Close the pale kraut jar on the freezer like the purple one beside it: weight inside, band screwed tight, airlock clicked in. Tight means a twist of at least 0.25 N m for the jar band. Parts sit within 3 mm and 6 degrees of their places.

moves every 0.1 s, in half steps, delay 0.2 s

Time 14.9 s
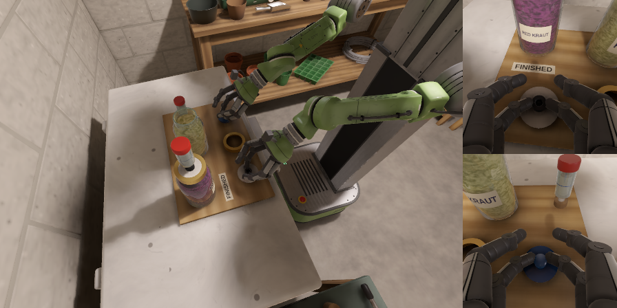C558 R486633377424560473467500594034t518475647i518525647m482514644r482486644e592579442 L507634321426560470462500593036t518526647i518474647m482484645r482515645e629583343

R501436496
R501426491500496500500
R499416480500492500500
R500412471500492500500
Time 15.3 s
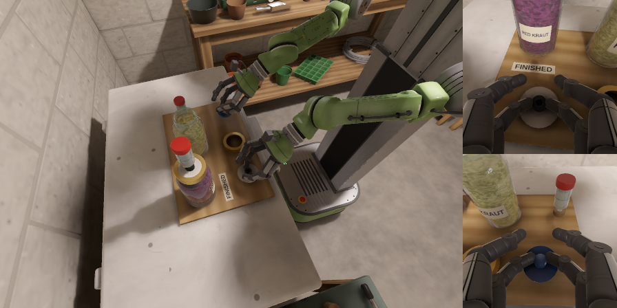C558 R486621376425559472466500594034t518475647i518525647m482514644r482486644e593576443 L507634321426560470462500593036t518526647i518474647m482484645r482515645e629583343

R499410466500490500500 L500500500
R496412463500490500500
R492418456500490500500
R487426445499492502500
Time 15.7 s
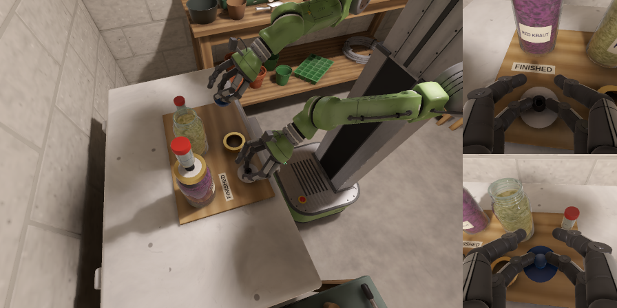C558 R486602369427560467459500591034t518475647i518525647m482514644r482486644e590571440 L507634321426560470462500593036t518526647i518474647m482484645r482515645e629583343

R480444440
R477460441500498500500
R481474450
R488482465
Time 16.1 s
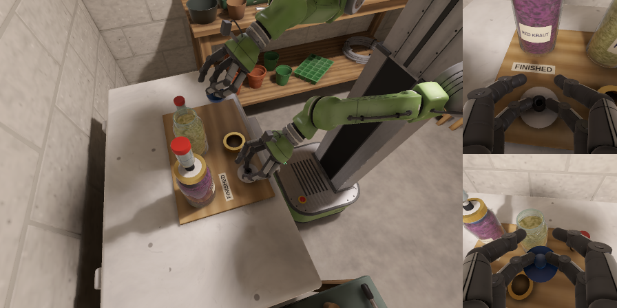C558 R481589355428559464456500590034t518475647i518525647m482514644r482486644e581569432 L507634321426560470462500593036t518526647i518474647m482484645r482515645e629583343

R497490483
hold
R503498502
hold
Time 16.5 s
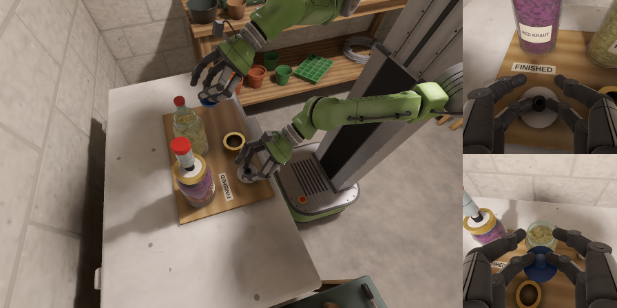C558 R480588352428559464456500590034t518475647i518525647m482514644r482486644e577568428 L507635321426560470462500593036t518526647i518474647m482484645r482515645e629583343

R497498501
R480500491
R461502483
R447502475
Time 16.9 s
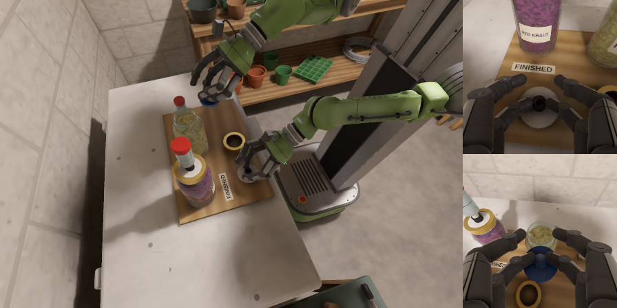C558 R478588351428559464456500590034t518475647i518525647m482514644r482486644e576568427 L507634321426560470462500593036t518526647i518474647m482484645r482515645e629583343

R440500471
R443504473
R451506479
R475512487
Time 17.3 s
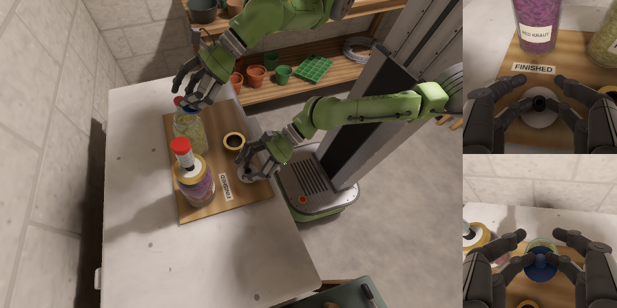C558 R465589345428559464456500590034t518475647i518525647m482514644r482486644e566566419 L506635321426560470462500593036t518526647i518474647m482484645r482515645e629583343

R492518497
R502522501
R503522502
R503524502
